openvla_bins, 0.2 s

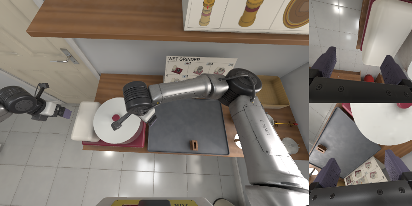R -49 48 499, 0 36 93, -77 -59 23, 94. L -459 52 560, 0 36 93, 100 4 -2, 94. Base. Head 0 69. Camera 1672, 0 -36 -93

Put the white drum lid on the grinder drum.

done
